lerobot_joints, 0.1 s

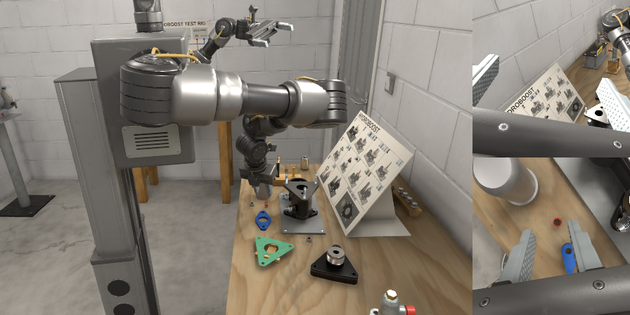R joints 81 -12 -118 110 -56 -39 -30, 340 102 72, 23 33 -92, 82 -58 -1, 37. L joints 14 69 30 115 -56 41 -120, 445 378 539, 44 -90 -7, -84 -38 -40, 110. Torso joints 896. Base. Camera 155 -852 630, 9 91 -41, 99 -12 -3
{"right_j1.pos": 80.6, "right_j2.pos": -12.0, "right_j3.pos": -118.3, "right_j4.pos": 110.0, "right_j5.pos": -55.8, "right_j6.pos": -38.6, "right_j7.pos": -29.6, "right_grip.pos": 34, "left_j1.pos": 14.4, "left_j2.pos": 69.0, "left_j3.pos": 29.7, "left_j4.pos": 114.7, "left_j5.pos": -55.8, "left_j6.pos": 41.2, "left_j7.pos": -119.8, "left_grip.pos": 100, "t1.pos": 896.4, "forward.pos": 0.0, "left.pos": 0.0, "turn_left.pos": 0.0}

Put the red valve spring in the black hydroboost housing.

{"right_j1.pos": 79.5, "right_j2.pos": -11.3, "right_j3.pos": -118.9, "right_j4.pos": 108.1, "right_j5.pos": -54.0, "right_j6.pos": -38.4, "right_j7.pos": -32.8, "right_grip.pos": 34, "left_j1.pos": 14.4, "left_j2.pos": 69.0, "left_j3.pos": 29.6, "left_j4.pos": 114.6, "left_j5.pos": -55.7, "left_j6.pos": 41.2, "left_j7.pos": -119.9, "left_grip.pos": 100, "t1.pos": 896.4, "forward.pos": 0.0, "left.pos": 0.0, "turn_left.pos": 0.0}
